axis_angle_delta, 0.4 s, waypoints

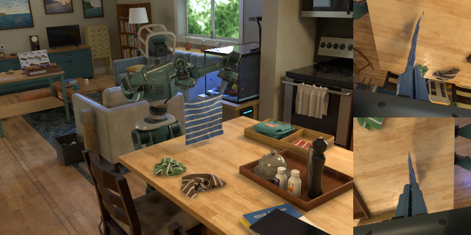R 518 -141 308, 0 13 -99, -100 -1 0, 3. L 519 107 304, 0 -50 -87, 100 0 0, 2. Base. Camera 1956 -1214 843, -77 54 -33, 58 81 -5

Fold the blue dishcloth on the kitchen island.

right position: 4.6 0.4 -1.0; rotation: 0.53 -0.19 0.83 1.2; gripper: 0.6
left position: 4.3 0.0 -1.0; rotation: 0.36 -0.22 0.91 1.0; gripper: 0.1
base: 0.0 0.0 0.0
